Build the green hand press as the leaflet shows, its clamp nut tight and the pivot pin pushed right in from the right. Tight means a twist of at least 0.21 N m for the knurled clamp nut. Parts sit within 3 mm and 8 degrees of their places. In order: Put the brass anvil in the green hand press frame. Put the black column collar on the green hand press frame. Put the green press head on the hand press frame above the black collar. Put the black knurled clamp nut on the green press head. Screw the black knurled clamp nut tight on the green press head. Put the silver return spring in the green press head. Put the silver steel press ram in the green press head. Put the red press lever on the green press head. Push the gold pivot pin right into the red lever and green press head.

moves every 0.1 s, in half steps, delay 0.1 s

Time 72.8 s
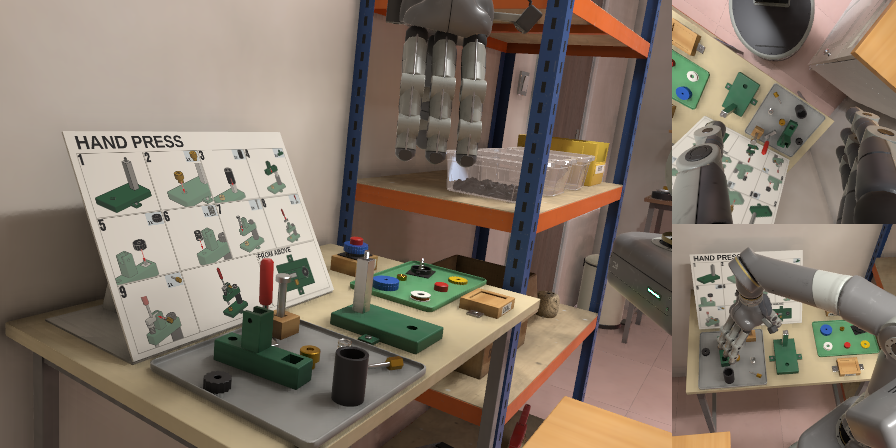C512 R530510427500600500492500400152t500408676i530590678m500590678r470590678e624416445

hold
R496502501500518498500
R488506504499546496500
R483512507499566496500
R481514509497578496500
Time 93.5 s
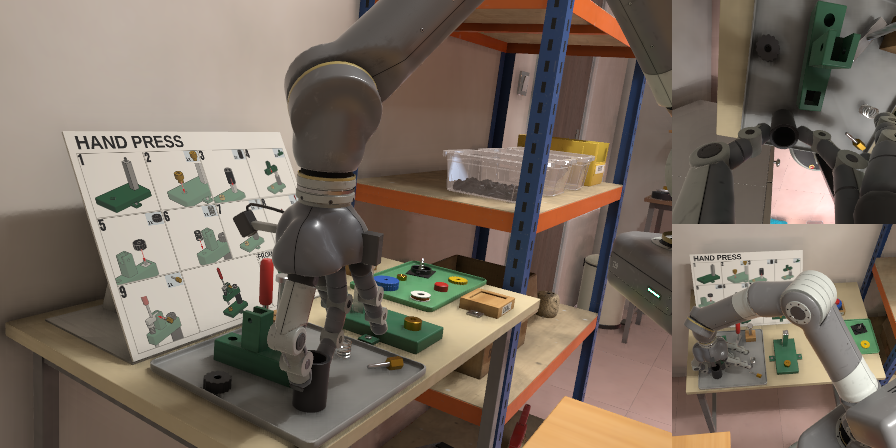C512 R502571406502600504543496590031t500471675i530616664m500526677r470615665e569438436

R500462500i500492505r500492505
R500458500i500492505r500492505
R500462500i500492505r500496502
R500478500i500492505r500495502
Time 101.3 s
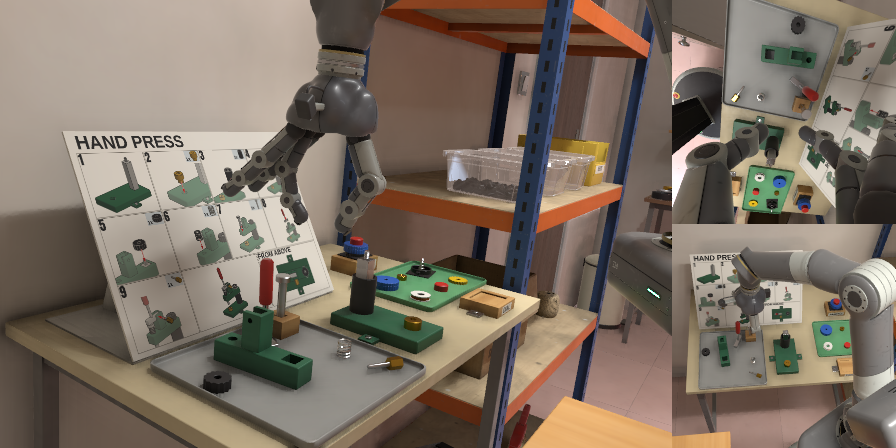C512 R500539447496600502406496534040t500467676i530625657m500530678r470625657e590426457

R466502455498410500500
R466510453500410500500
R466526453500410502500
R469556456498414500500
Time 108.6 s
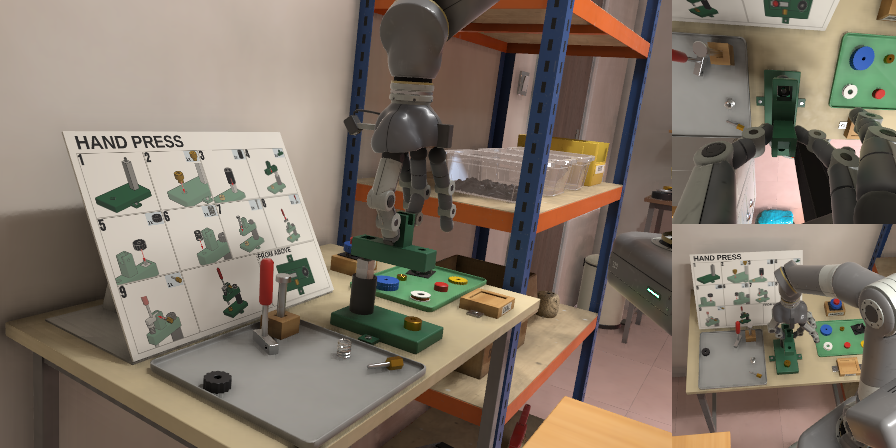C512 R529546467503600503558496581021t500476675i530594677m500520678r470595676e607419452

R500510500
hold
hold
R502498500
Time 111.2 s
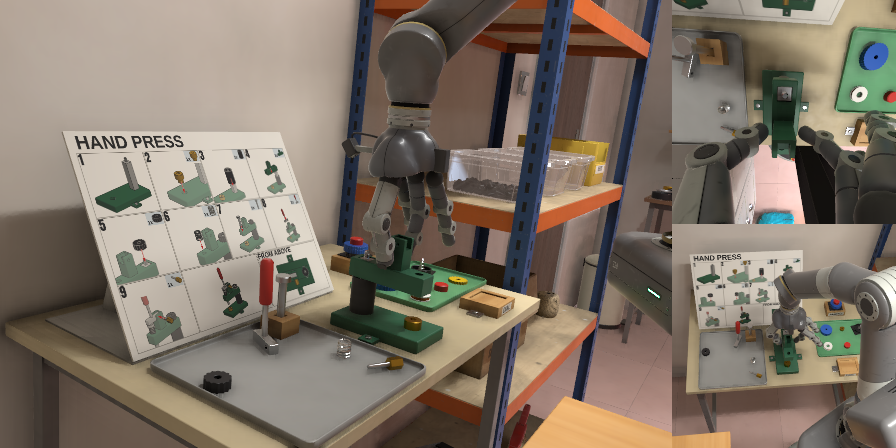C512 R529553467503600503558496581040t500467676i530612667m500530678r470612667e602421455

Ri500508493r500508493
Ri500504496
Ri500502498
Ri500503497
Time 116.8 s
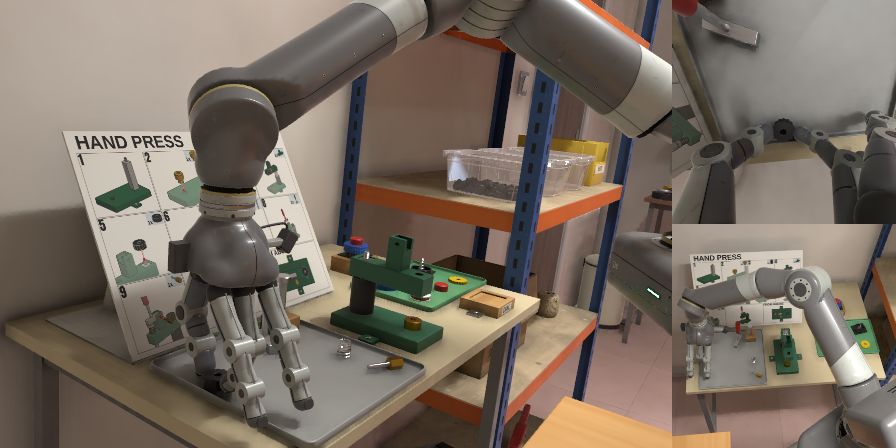C512 R476578411500600500570500429026t500473675i530610669m500523677r470609668e548463460

R500464500i500493504r500492505
R502468500i500493503r500492505
R500480500i500494503r500492504
hold
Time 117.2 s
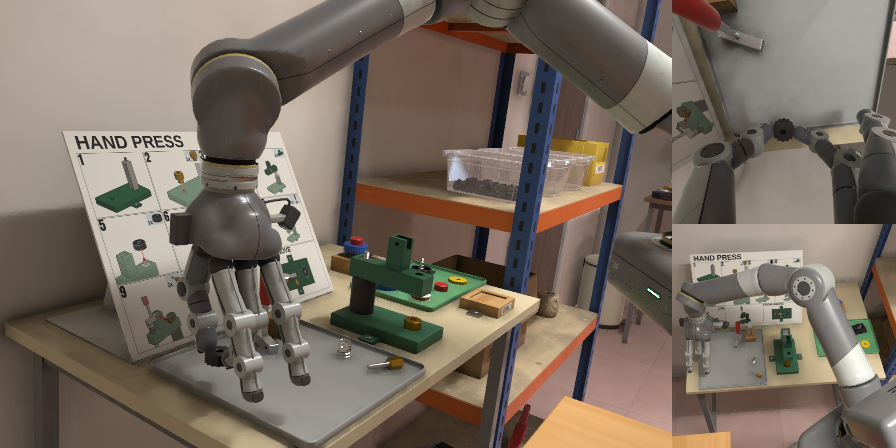C512 R476571411500600500570500429026t500473676i530600674m500523677r470600674e550459460

Ri500495502
Rr500498501
R502496502500504500500
R505478507500522500500
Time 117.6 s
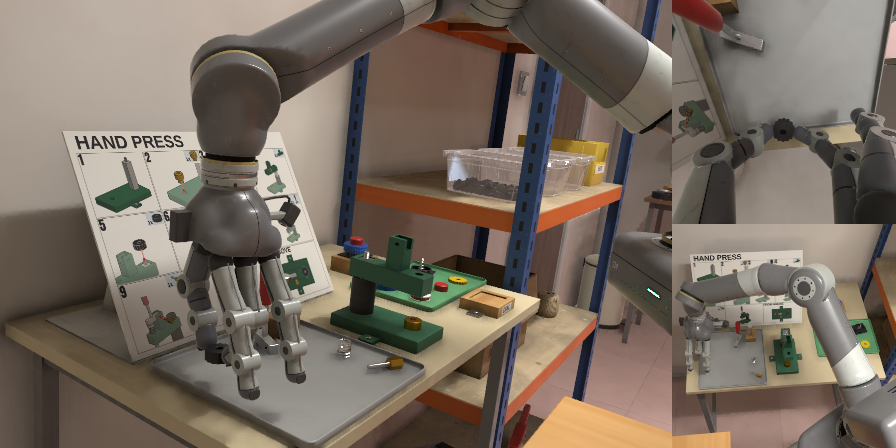C512 R476571411500600500570500428026t500473676i530595676m500523677r470596676e551459460

R508454513500542500500
R513430518500562500500e533458501
R516418522500576500500e540452500
R516414524500584498500
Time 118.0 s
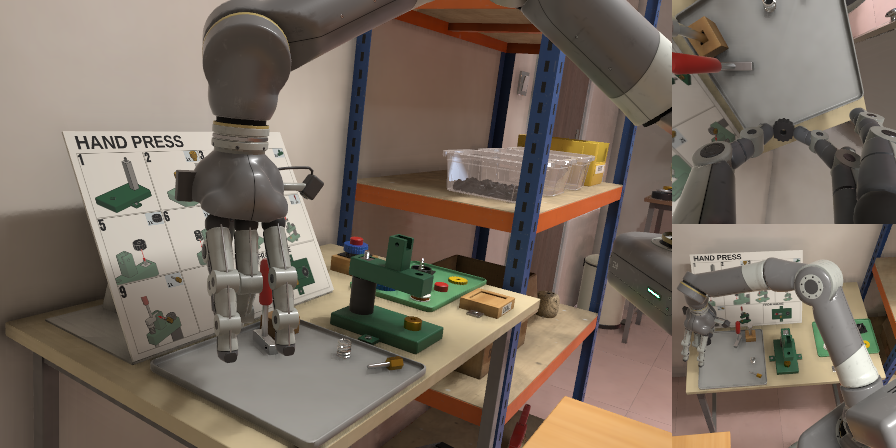C512 R478559415499600500539500408026t500473676i530594676m500523677r470595676e556452460

R519414527500586498500
R524424535500588498500
R531436542502588498500
R535452551502586498500
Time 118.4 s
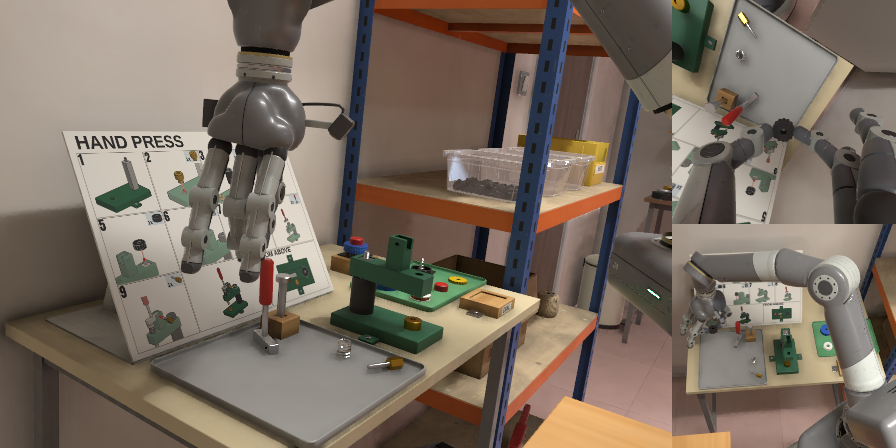C512 R482542422500600500473500404026t500473676i530594676m500523677r470595676e567441459

R540466558500586498500
R547480567500586498500
R551490575500586500500
R553496577500586500500
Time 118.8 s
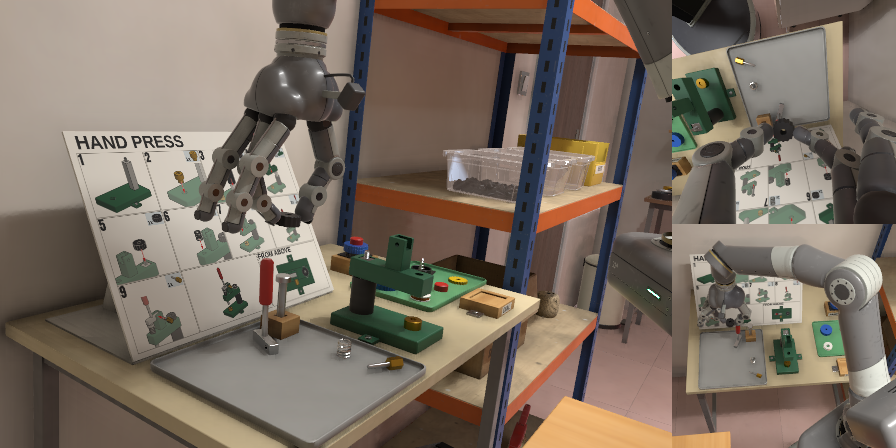C512 R492535435500600500419500441026t500474676i530594676m500523677r470595676e579431458

R555498580500586498500
R555500580500586498500
R555500580500588498500
R555500576500586498500
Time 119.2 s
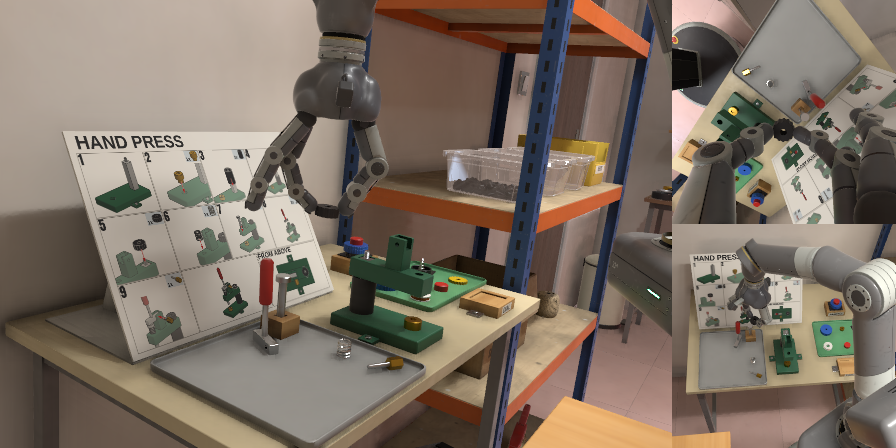C512 R503535453500600500400500505026t500474676i530594676m500523677r470595676e592425458

R553504575502586498500
R548512569502586498500
R542522560500586500500
R532538546500584500500
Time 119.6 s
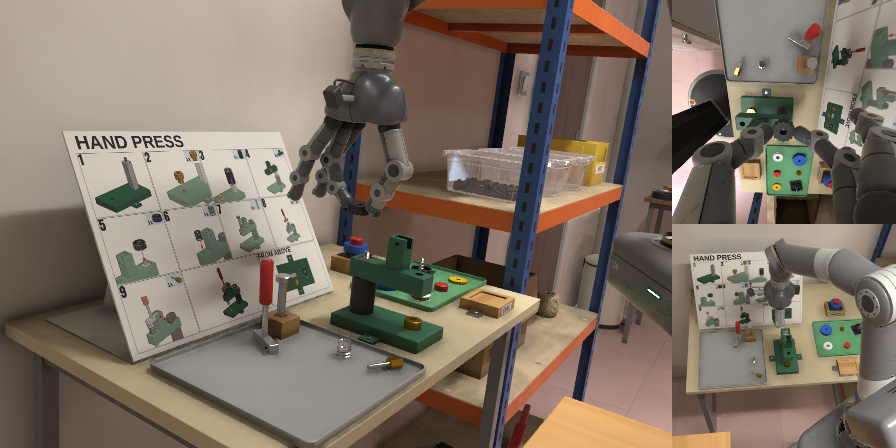C512 R514537469500600500425500566026t500474676i530594676m500523677r470595676e600422457

R521552531502580500500e488504514
R509554517502566500500
R503548506500548500500
R502528500500526500500
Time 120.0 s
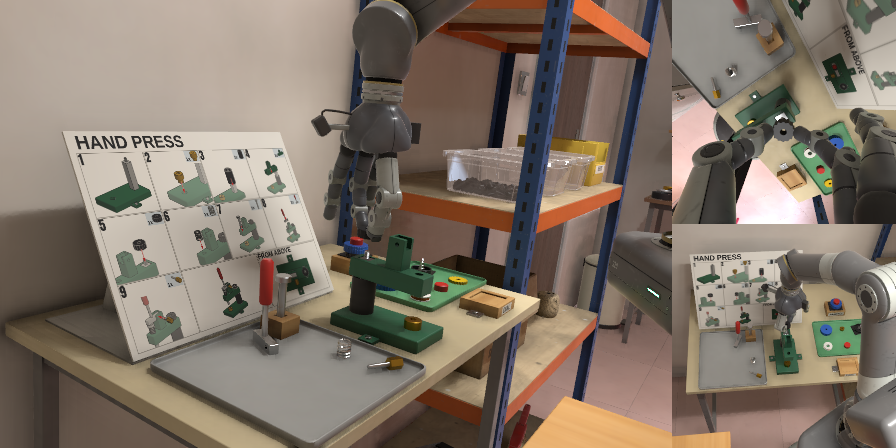C512 R518547475500600500471500596026t500474676i530594676m500523677r470595676e599422459

hold
hold
hold
R500504500
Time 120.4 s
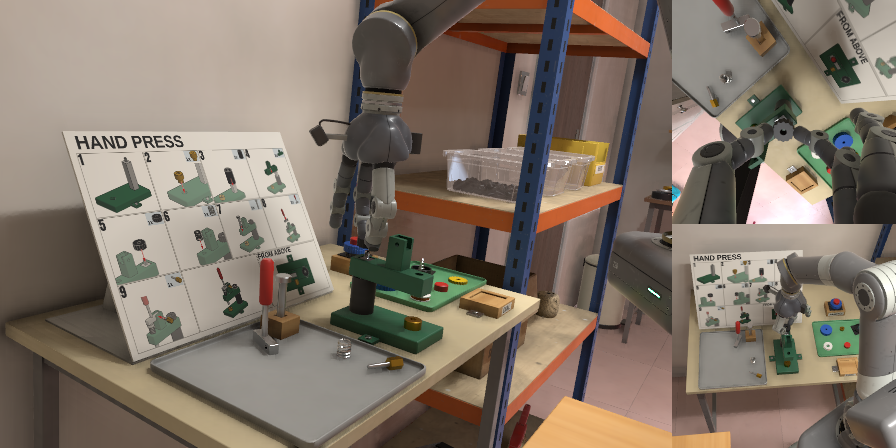C512 R518550475500600500478500598026t500474676i530594676m500523677r470595676e597423460

R500510500
R500510500
R500508500
hold
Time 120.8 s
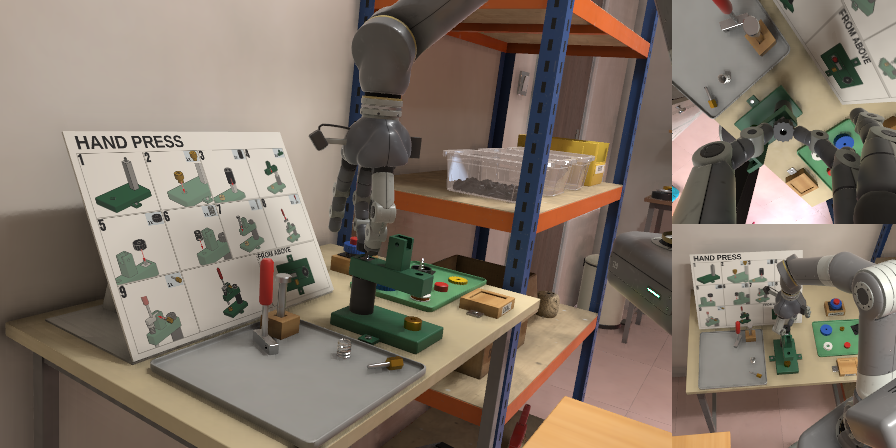C512 R518551475500600500478500597026t500474675i530594676m500523677r470595676e596423460

hold
R500494500
R502486500
R500488500
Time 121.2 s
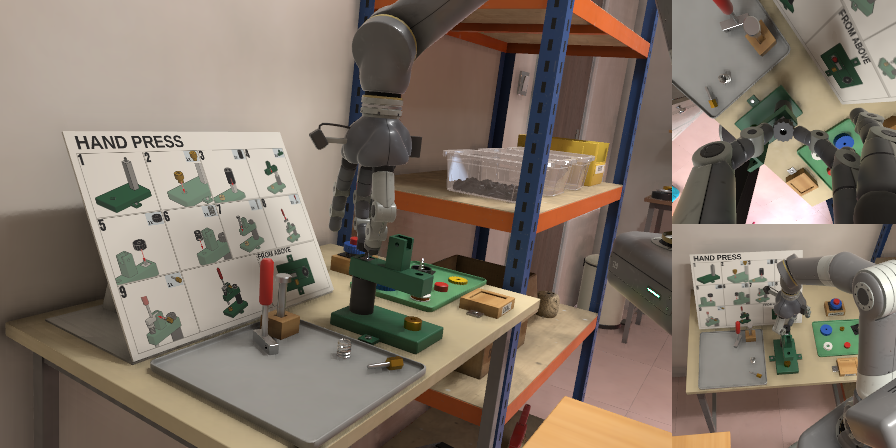C512 R518551475500600500478500597026t500474676i530594676m500523677r470595676e596423460

hold
hold
hold
R500504500
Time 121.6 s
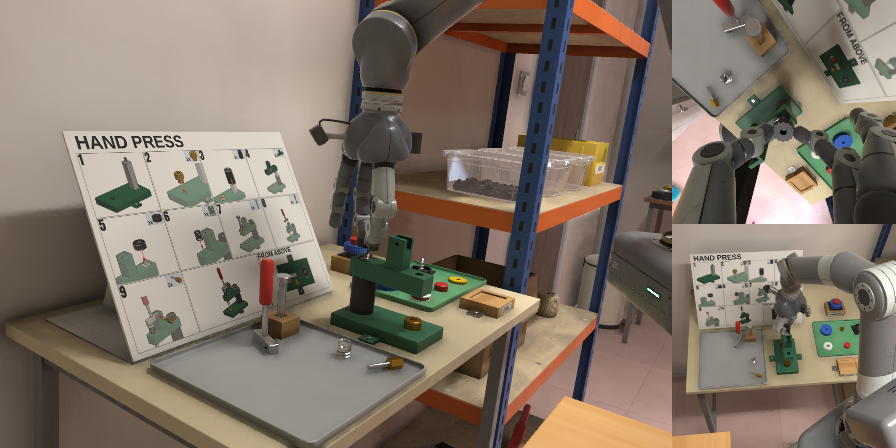C512 R518550475500600500478500597026t500474676i530594676m500523677r470595676e597423460

R500510498
R500512498498502500500
R500510500t500511496m500486496
hold
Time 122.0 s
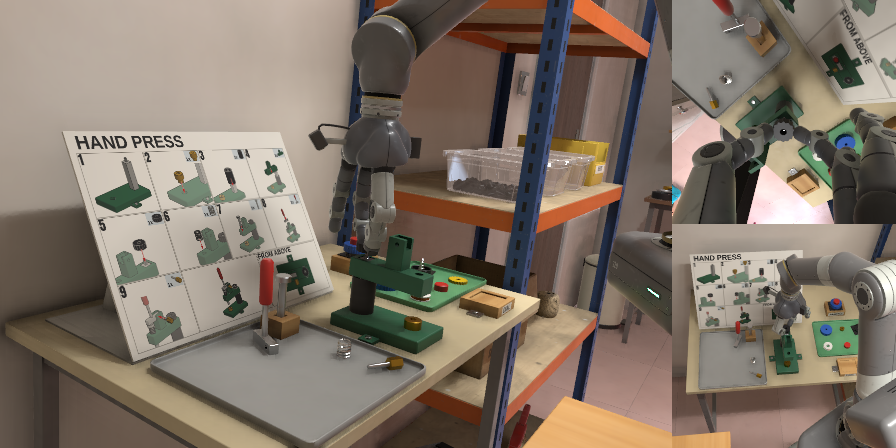C512 R518552475500600499478501598026t500474676i530594676m500523677r470595676e596423460

hold
hold
R500506500502500500500t500513496m500481494
R500512500502506500500m500480493
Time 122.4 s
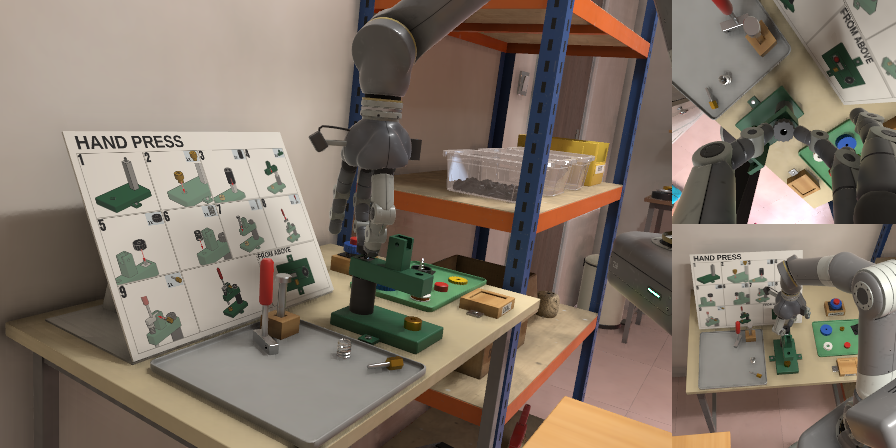C512 R518552475500600499479501598026t500474675i530594676m500523677r470595676e596423460

R500510500502540500500t500514495
R500504502500580502500m500480493
R500504502500598500500
R500502502500604500500
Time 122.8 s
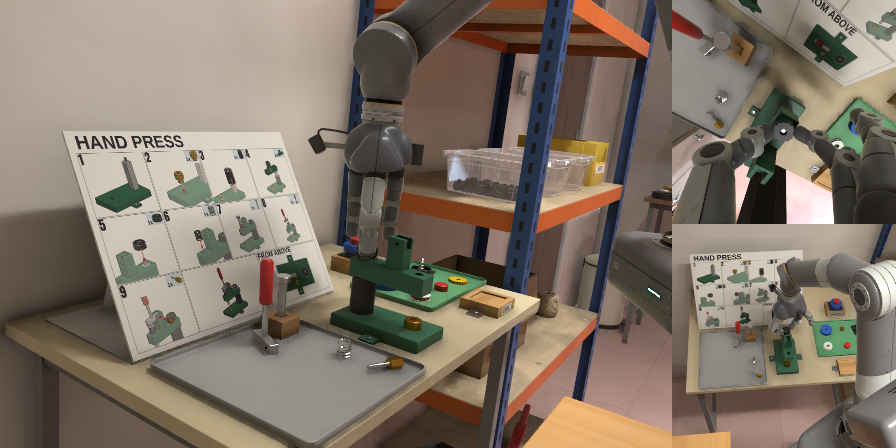C512 R519553475500600499519501598025t500474675i530594676m500523678r470595676e595423459

R500504500502604500500
R500502500502600500500
R500502500500598500500t500508498m500488497
R500504500500600500500t500501500m500499500
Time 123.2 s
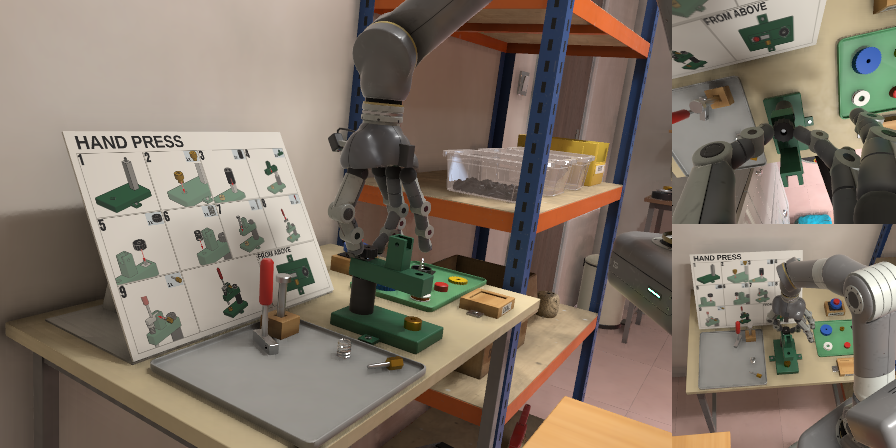C512 R519553474500600500582500557025t500474675i530594676m500523678r470595676e594423455

R500504500500580500500t500498500m500501500
R500504502500506500500t500497500m500502500
R500502502500432498500t500497500m500502500e503502516
R500502500500402498500
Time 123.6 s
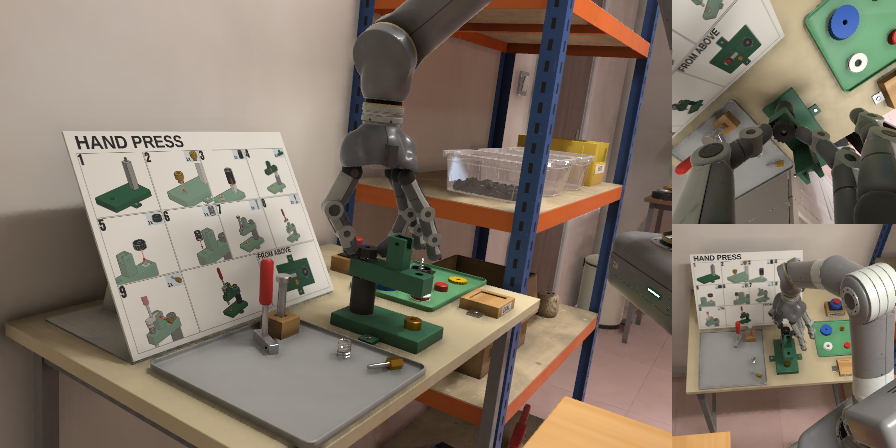C512 R519554475500600500594500533030t500472675i530594676m500525678r470595676e594423454

R500500500500400500500
R500500500500400500500
R500500500500402500500i500513494m500501500r500512494
R498500500500402500500t500504501i500530481m500495500r500530480
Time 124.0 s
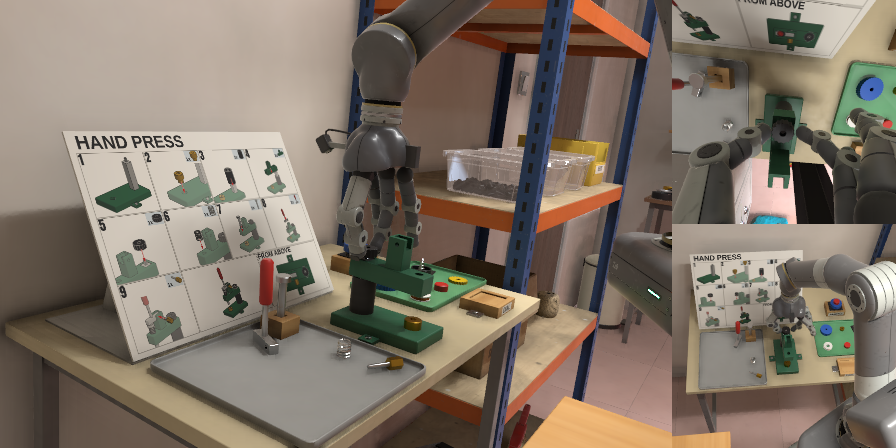C512 R519554475500600500545500589033t500470675i530595676m500527678r470595676e594424457

R500500500500400500500
R500500500498418500500t500504500m500494500r500518486
R500500502498494500500t500503499m500495498r500505496
R500500502500568500500t500508497i500496503m500487495r500495504
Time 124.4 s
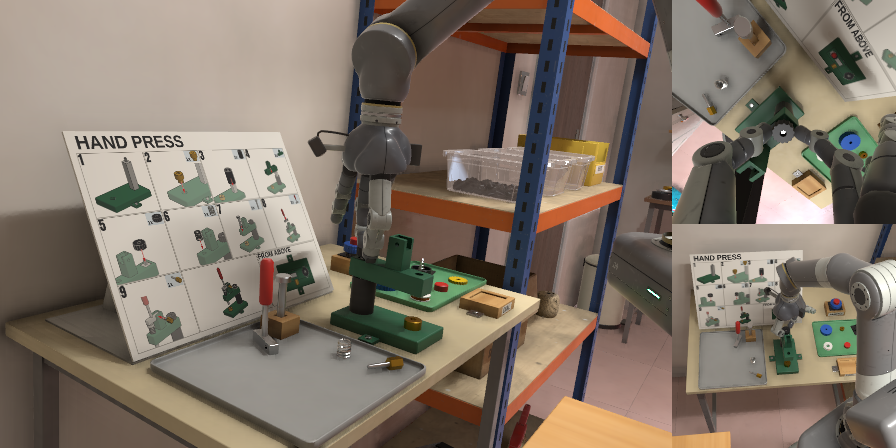C512 R518554475500600500485500599029t500472676i530623658m500524679r470624658e595424459

R502500500500598500500t500514495i500493506m500480492r500493506
R502500500500600500500t500514495i500492506m500480492r500492506
R500498500500598500500t500515495i500492506m500479492r500492506e499498492
R500498498500598500500t500515495i500492506r500492506
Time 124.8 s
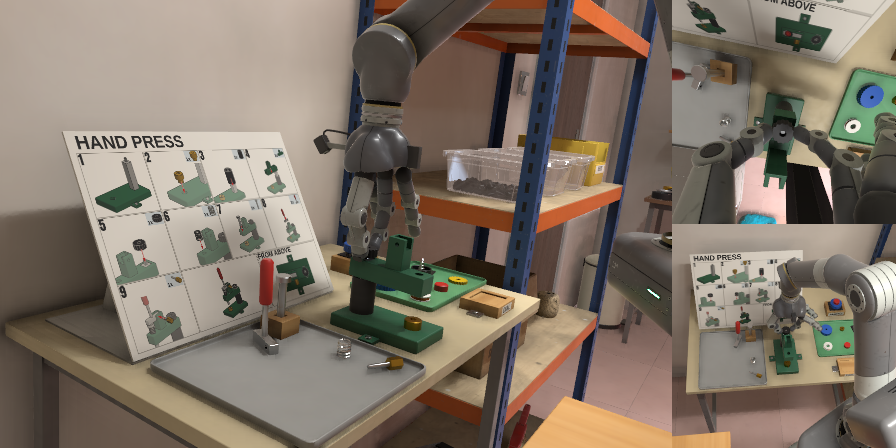C512 R519554475500600500554500584026t500473676i530616664m500522678r470617663e594424457

R500498498500600500500t500509498i500497502m500487496r500497502
R500498498500600500500t500501500i500503498m500498500r500503498
R500500500500584500500t500498500i500505496m500501500r500506496
R500500500500512500500t500497500m500502500
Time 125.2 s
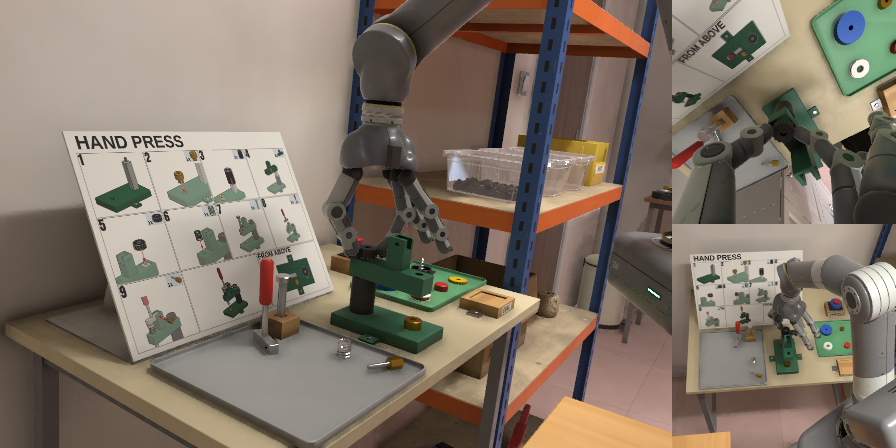C512 R519554475500600500597500525028t500473676i530614666m500524678r470614666e594424454

R500500500500436500500t500496499m500502499
R500500502500402500500t500497500
R500500502500398500500t500499500
R500500500500402500500i500502499m500502500r500501499
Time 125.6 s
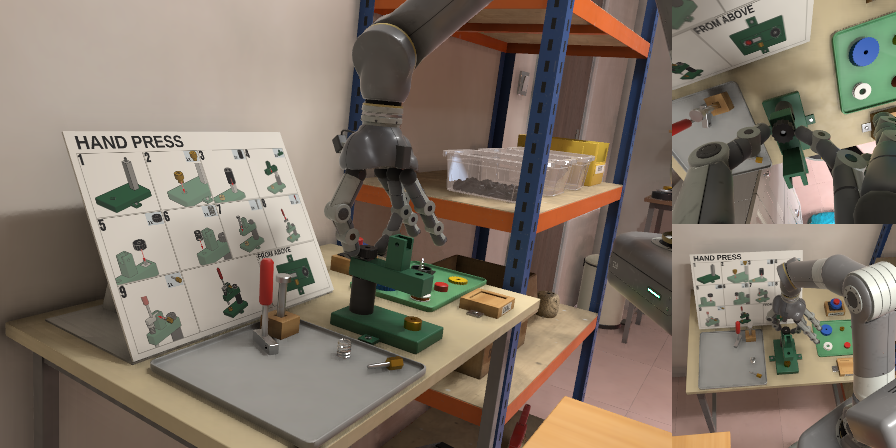C512 R519554475500600500576500565033t500469676i530617663m500526678r470618663e594424455

R498500500500402500500i500505496m500502500r500504496e505502519
R498500500500400500500t500505500i500508494m500496500r500507494
R500500500500400500500m500496500
R500500498500412500500t500505500
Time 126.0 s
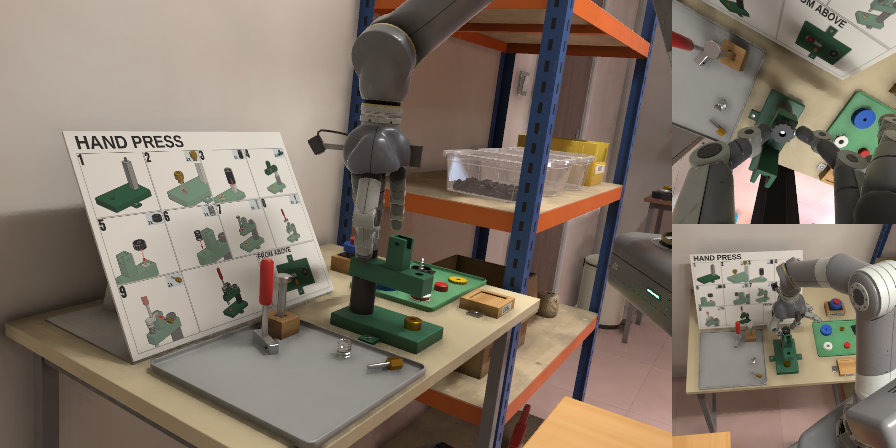C512 R518554475500600500510500599031t500471676i530623659m500525678r470622659e595424459

R500500500500484500500t500499500m500500501
R500500502500564500500t500504499i500498502m500492498r500498501
R502500502500600500500t500510497i500494505m500484495r500495505
R502500500500604500500t500516495i500493506m500479492r500493506
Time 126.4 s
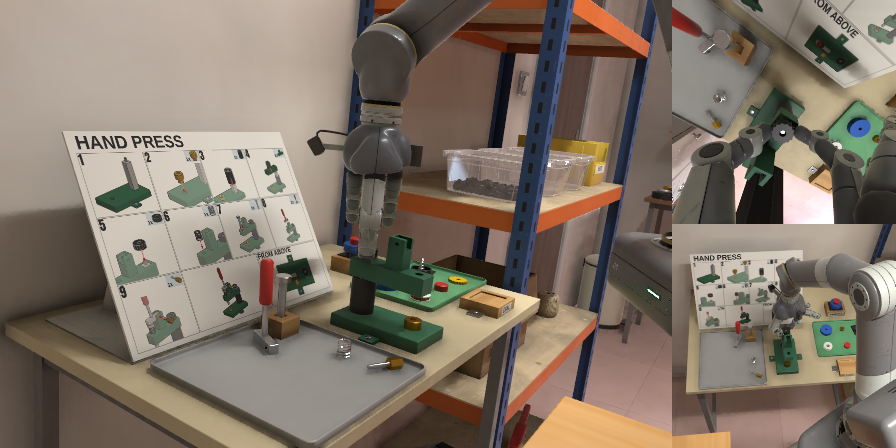C512 R518554475500600500517500599028t500472676i530624658m500523678r470623658e595424459

R502500498500602500500i500492506r500492506
R500500498500600500500t500516495i500492506m500479492r500492506
R500498500500598500500t500509497i500497502m500487495r500498502
R500498498500598500500t500501500i500503498m500497500r500504497
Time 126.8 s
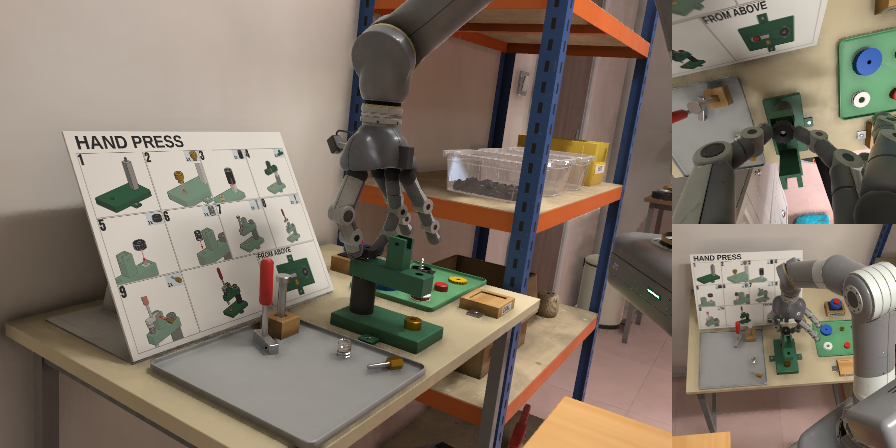C512 R519554475500600500581500558026t500473676i530615665m500522678r470614665e594424456

R500500498500584500500t500498500i500505496m500501500r500505496
R500500500500512500500t500497500m500502500
R500500500500436500500t500496500m500503500e505498515
R500500502500404500500i500501499r500503497
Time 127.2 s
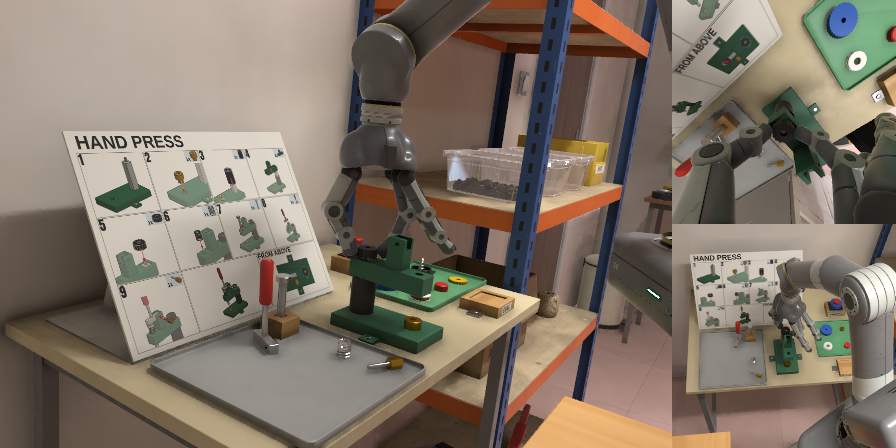C512 R519554475500600500595500531031t500471676i530619662m500525678r470615665e593424454

R500500502500400500500t500498500
R500500500500400500500i500503498m500502500r500507494
R500500500500400500500i500504497r500509493
R500500500498402500500t500506500i500505496m500494500r500511491
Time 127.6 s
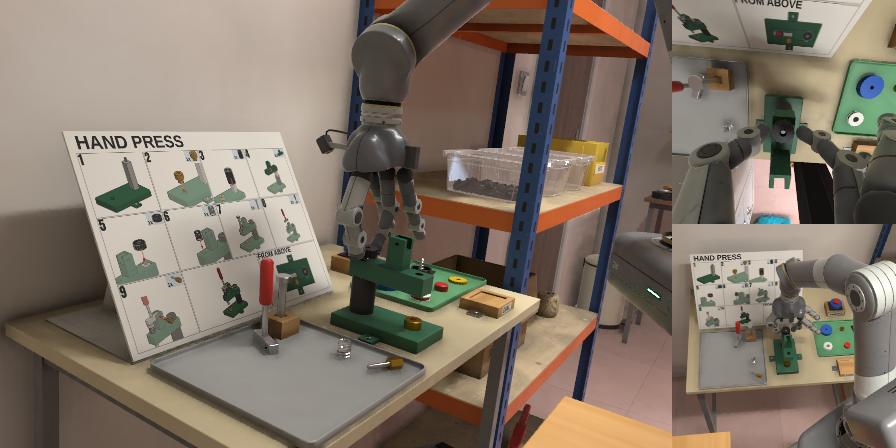C512 R519554475500600500547499588035t500469676i530621660m500527678r470615665e594424457

R498500500498400500500m500494500
R498500500500412500500
R500500500500486500500t500503499m500496498
R502500502500564500500t500508497i500497502m500488495r500498502
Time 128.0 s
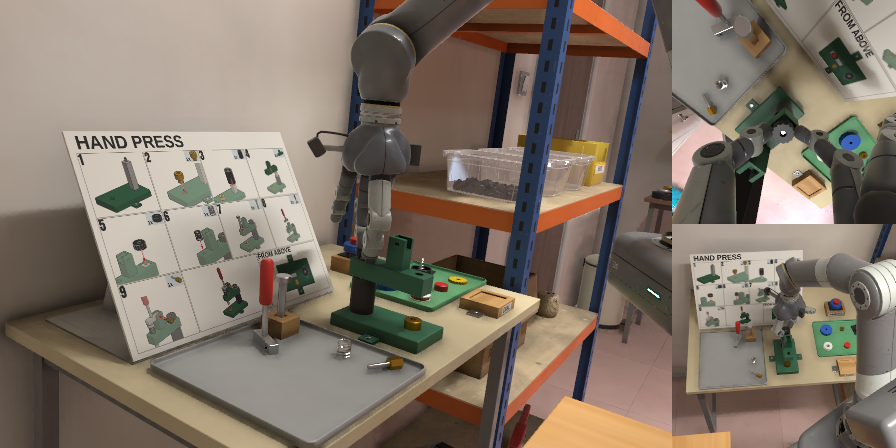C512 R518554475500600500484500599028t500472676i530625657m500524679r470624657e595424460

R502500502500598500500t500513495i500493506m500480492r500493506
R502500500500604500500t500515495i500492507m500479492r500490508
R502498500500602500500t500515495i500492506m500478492r500491507e501500492
R502498500500600500500i500492506r500492506
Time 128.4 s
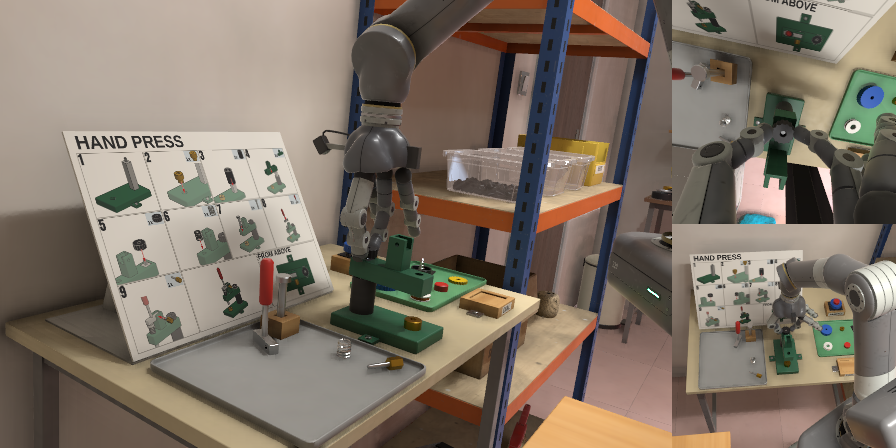C512 R519554475500600500554500584026t500473676i530618663m500522678r470617664e594424457

R500498500500598500500t500509497i500497502m500487496r500498502
R500498498500598500500t500502500i500504497m500498500r500503498
R500498498500584500500t500499500i500506496m500501500r500505496
R500500500500512500500t500497500m500502500
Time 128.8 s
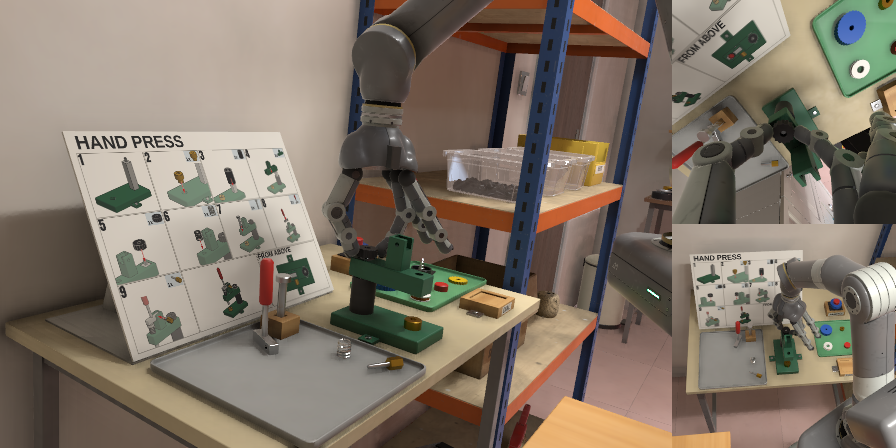C512 R519554475500600500597500525027t500473676i530615665m500524678r470615665e594424455

R500500500500436500500t500496499m500503499
R500500502500404500500r500503497
R500500500500400500500t500498500
R500500500500400500500t500500501i500502498m500502500r500505496
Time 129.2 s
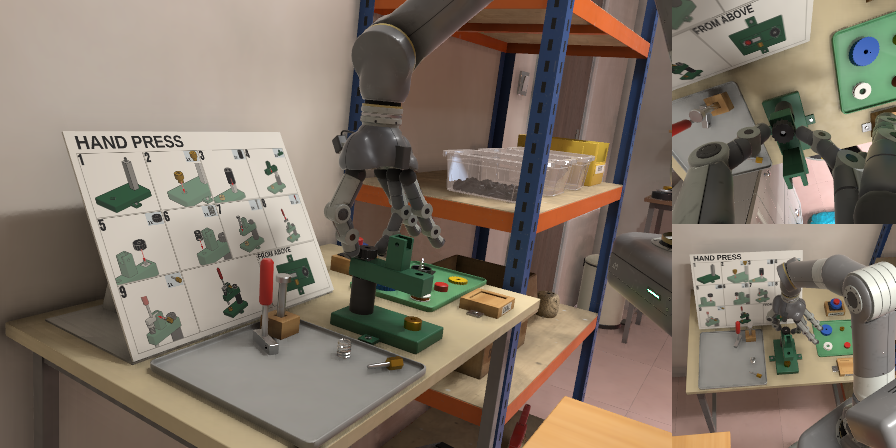C512 R519554475500600500577500564034t500469675i530619662m500526678r470614666e594424455

R498500500500402500500i500504497r500504497
R498500500500402500500t500505500i500506495m500496500r500511490e505500519
R500500500500400500500t500506500m500496501
R500500502500412500500t500506500
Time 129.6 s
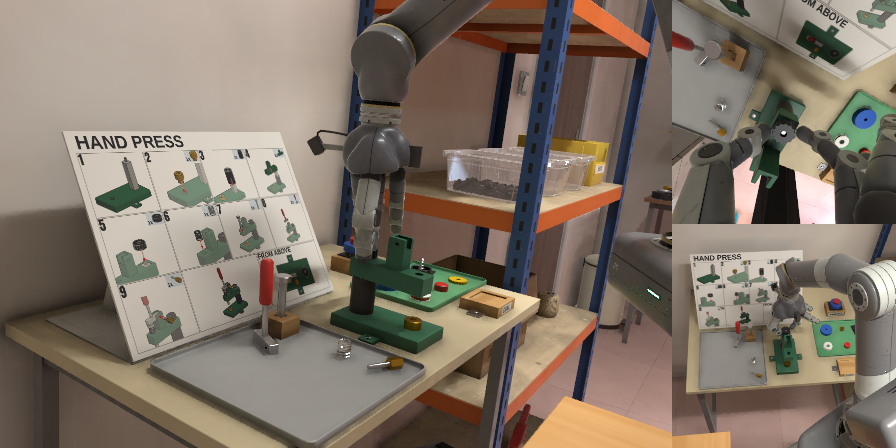C512 R518554475500600500510500599032t500471676i530624658m500526678r470617663e594424459

R500500500500486500500t500501500m500496501
R502500502500564500500t500504498m500495498r500506495
R502500502500598500500t500510496i500497502m500487495r500502498
R502500500500604500500t500515495i500493506m500480492r500498502
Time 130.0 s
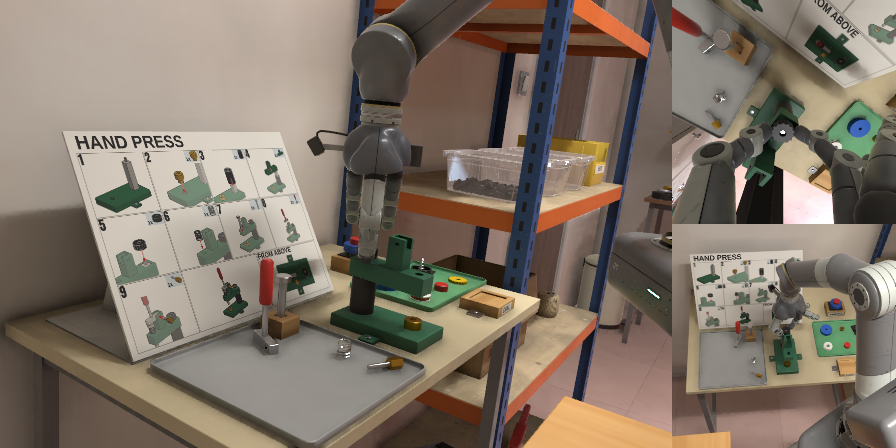C512 R519554475500600500516500599028t500472676i530624658m500523678r470621661e595424459

R500500500500604500500t500516495i500490508m500480492r500492506
R500498500500600500500t500516495i500492506m500479492r500492506
R500498500500582500500i500494504r500492506
R500498500500544502500i500497502r500492505
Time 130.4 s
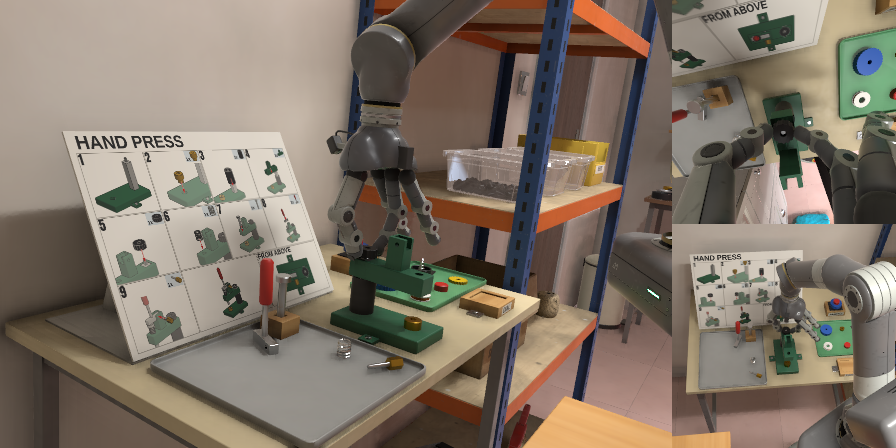C512 R519554475501600500580500559026t500474676i530610669m500523678r470614666e594424456

Rr500492505
R500498500500500500500r500492505
Rr500492505
hold
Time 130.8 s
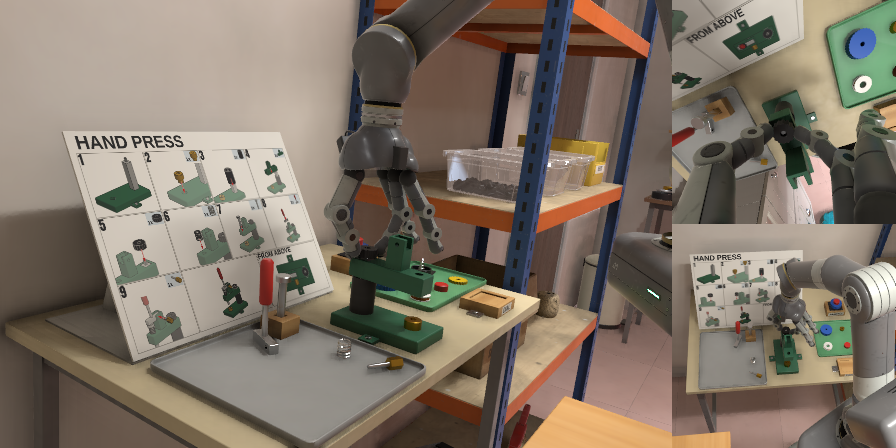C512 R519554475500600500587500549026t500474676i530605672m500523678r470605672e594424455

hold
hold
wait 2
R500498500500544500500t500509497i500502499m500487495
R500498500500582500500t500502500i500501500m500498500
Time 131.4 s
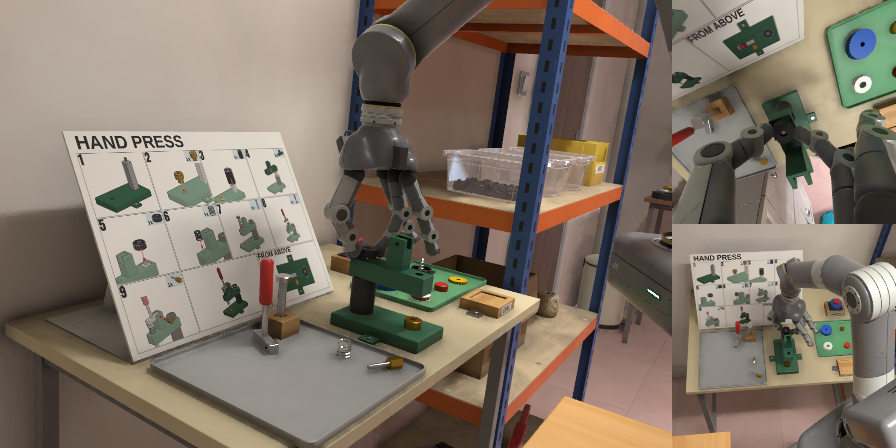C512 R519554475500600500587500550026t500474676i530605672m500523678r470600675e594424455

R500498500500532500500t500499500m500501500
R500498500500450500500t500497500m500502500
R500498500500408500500t500496500m500503500e505498519
R500500502500400500500
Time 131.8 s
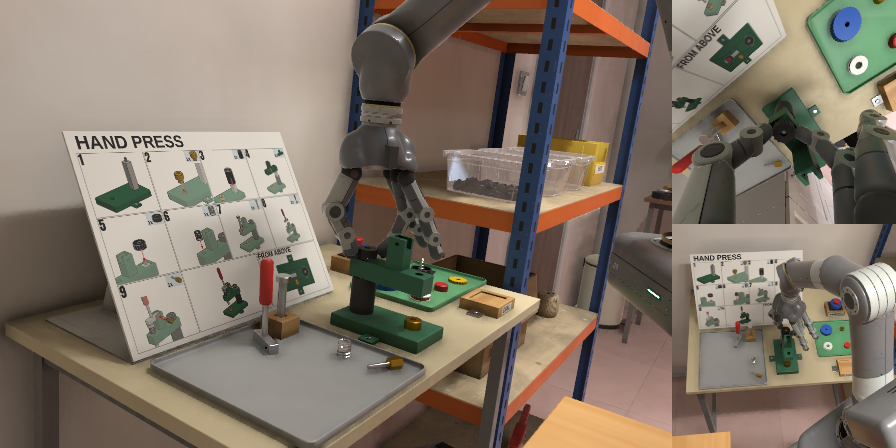C512 R519554475500600500593500536030t500472676i530605672m500525678r470600675e593424454

R500500502500400500500t500499500i500502499m500502500r500502499
R500500500500400500500i500509494r500511493
R500500500500402500500t500505500i500519485m500495500r500525482
R500500500498400500500t500506500
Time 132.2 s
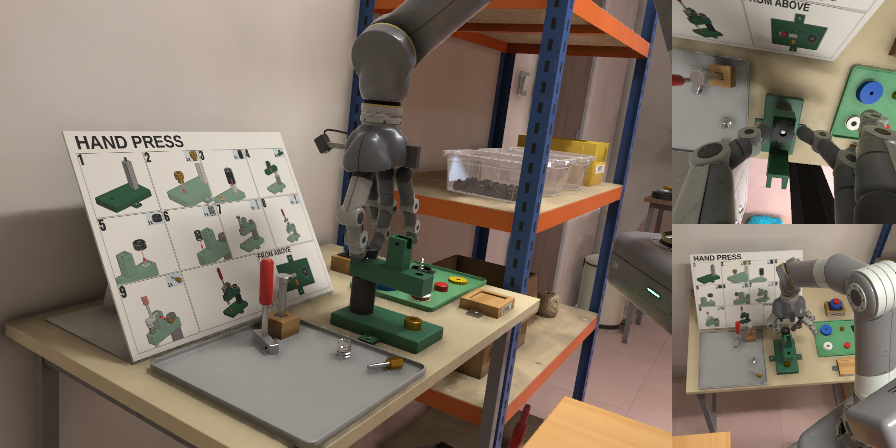C512 R518554475500600500541500591035t500470676i530607671m500528678r470602673e594424458

R500500500498404500500i500512490m500495500
R500500502500470500500t500502499i500505496m500497499r500505496
R502500502500552500500t500507497i500497502m500489496r500497502
R502500500500594500500t500513495i500493506m500482493r500493506
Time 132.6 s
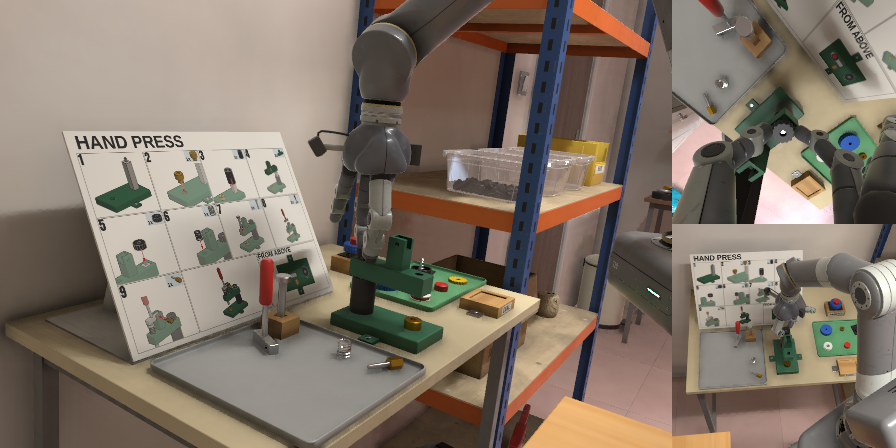C512 R518554475500600500487500599028t500472677i530625657m500524679r470625657e595424460

R502500500500604500500t500515495i500490508m500479492r500490508
R500500500500604500500t500515495i500493505m500479492r500493506
R500498500500600500500t500515495i500495504r500495504
R500498500500598500500t500511497m500485495r500499501
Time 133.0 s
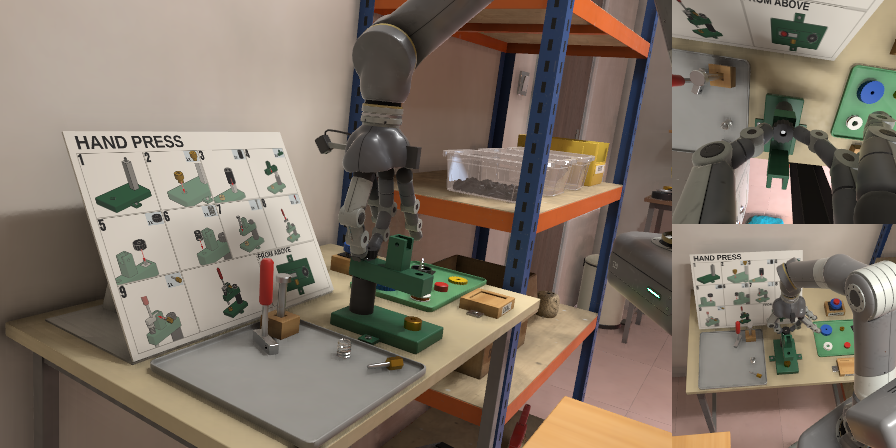C512 R519554475500600500559500581026t500473676i530611668m500522678r470612667e594424456

R500500498500598500500t500503499i500504497m500496499r500501499e499500494
R500500498500592500500t500499500i500505496m500501500r500503498
R500500500500530500500t500497500m500502500r500503498
R500500500500448500500t500496500m500502500r500501499
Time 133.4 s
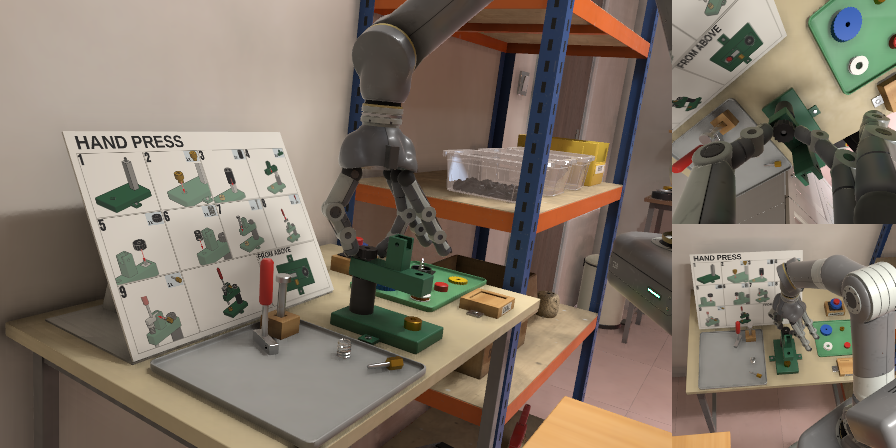C512 R519554475500600500598500520028t500473676i530609670m500524678r470612668e594424454

R500500500500406500500r500501500
R500500502500400500500t500499500
R500500500500400500500i500508494m500502500r500504497
R500500500500400500500i500506496r500506495
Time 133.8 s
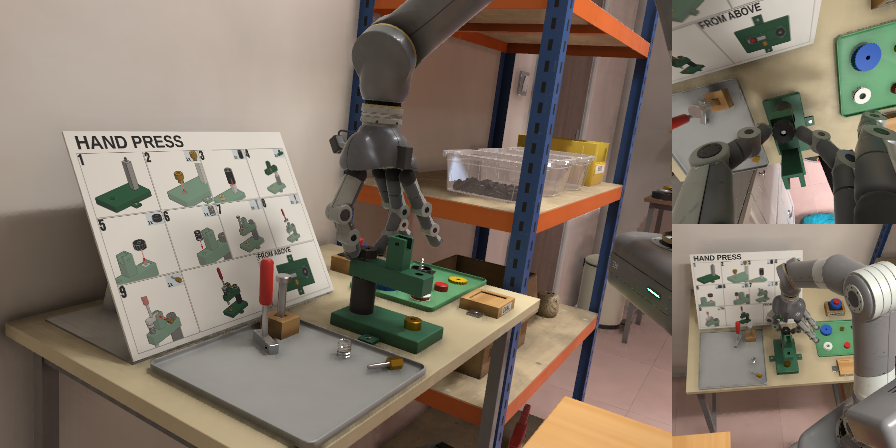C512 R519554475500600500573500569033t500470676i530608671m500526678r470614666e594424456

R500500502500402500500t500504500i500517487m500496500r500511491
R498500500500402500500t500505500
R498500500500404500500t500505500m500495500
R500500500500468500500t500502499m500498499
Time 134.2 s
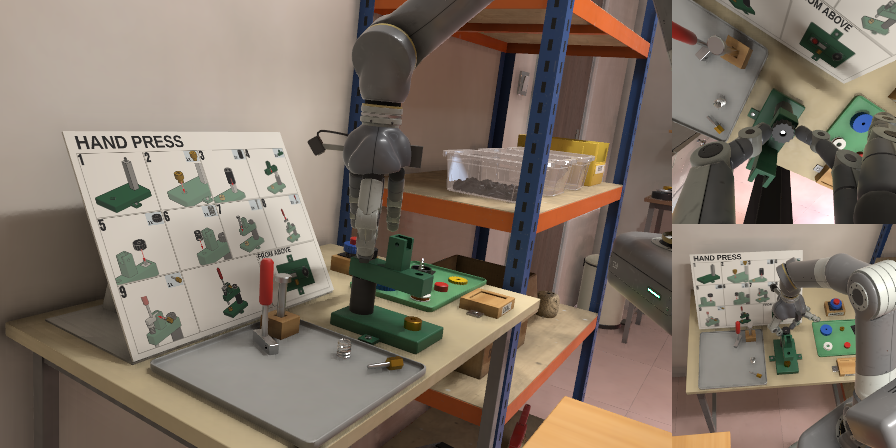C512 R518554475500600500505500600030t500472676i530619662m500524678r470621660e594424459

R502500502500552500500t500507497i500501499m500489496r500499500
R502500502500596500500t500512496i500496503m500482493r500495504
R502500500500604500500t500514495i500492506m500479492r500491507e499500494
R502498500500602500500t500515495i500491507r500493506
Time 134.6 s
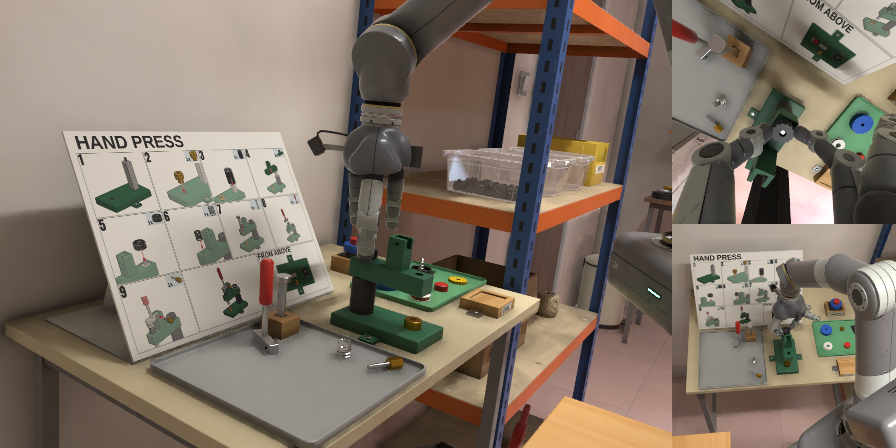C512 R518554475500600500523500597027t500473675i530620661m500523677r470619662e594424458

R500498500500600500500i500494504m500479492r500495504
R500498498500600500500t500510497i500499500m500486495r500499501
R500498498500600500500t500503499i500504497m500496499r500501499
R500498498500592500500t500499500i500507495m500501500r500502498
